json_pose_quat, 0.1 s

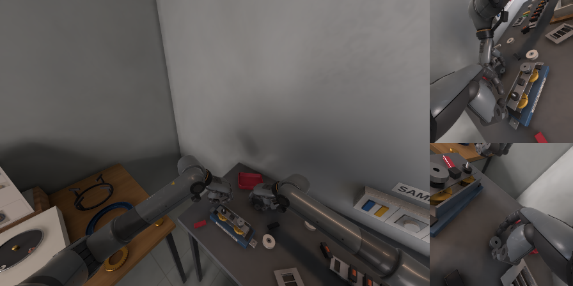R 569 -110 28, 0 -1 -100, 56 83 0, 18, tips 16 22 123, 26 70 125, 6 44 66, -13 42 59. L 497 55 104, 0 -1 -100, -42 91 -1, 0, tips 17 -33 107, 25 -56 109, 6 -44 71, -13 -40 64. Base. Camera 138 16 620, 83 15 -54, 18 -98 0
{"right": {"position": [0.569, -0.110, 0.028], "rotation": [0.004, 0.294, 0.956, -0.004], "gripper": 0.018, "thumb": [0.016, 0.022, 0.123], "index": [0.026, 0.070, 0.125], "middle": [0.006, 0.044, 0.066], "ring": [-0.013, 0.042, 0.059]}, "left": {"position": [0.497, 0.055, 0.104], "rotation": [0.001, 0.217, -0.976, 0.004], "gripper": 0.000, "thumb": [0.017, -0.033, 0.107], "index": [0.025, -0.056, 0.109], "middle": [0.006, -0.044, 0.071], "ring": [-0.013, -0.040, 0.064]}, "base": [0.000, 0.000, 0.000]}

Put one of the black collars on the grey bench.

{"right": {"gripper": 0.022, "thumb": [0.016, 0.020, 0.123], "index": [0.025, 0.072, 0.125], "middle": [0.006, 0.045, 0.072], "ring": [-0.013, 0.041, 0.064]}, "left": {"position": [0.497, 0.054, 0.104], "thumb": [0.017, -0.038, 0.107], "index": [0.025, -0.052, 0.109], "middle": [0.006, -0.044, 0.075], "ring": [-0.013, -0.040, 0.067]}}
